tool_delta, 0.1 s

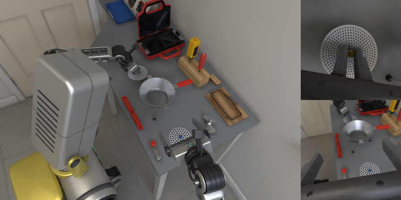R 105 665 329, -27 43 86, 92 -16 36, 110. L -52 927 810, 38 88 27, 58 0 -82, 13. Base. Camera 1815, 2 83 56, 100 -2 0

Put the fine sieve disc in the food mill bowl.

R500500500 L517504451496500507487 B500500500
